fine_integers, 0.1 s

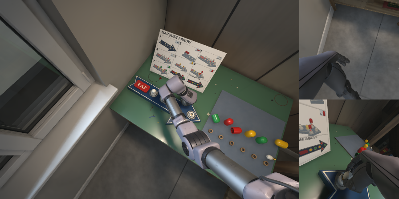R 465 -331 893, 1 0 -100, -49 -87 -1, 17, tips 15 31 124, 22 63 125, 5 63 125, -12 43 55, -28 40 51. L -168 257 660, -79 -9 -61, -61 -3 79, 96, tips 15 12 123, 26 -105 124, 5 -106 125, -16 -106 122, -40 -102 103. Base. Camera 214 -15 1733, 35 -10 -93, -27 -96 0
46546,-33105,89292,-30342,8031,-195,1746,1480,3063,12367,2193,6336,12458,500,6284,12466,-1177,4273,5545,-2770,3993,5075,-16776,25658,65980,17180,-15841,-7502,9600,1503,1205,12306,2592,-10547,12442,500,-10624,12529,-1612,-10638,12167,-3973,-10205,10317,0,0,0

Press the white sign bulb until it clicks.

46569,-33247,89399,-27895,14461,-43,270,1625,3960,12168,2193,5932,12357,500,5934,12317,-1161,4235,5569,-2749,4000,5068,-16766,25618,65985,17155,-15867,-7530,9600,1500,1197,12309,2592,-10542,12444,500,-10618,12530,-1612,-10641,12165,-3972,-10202,10318,11,10,1
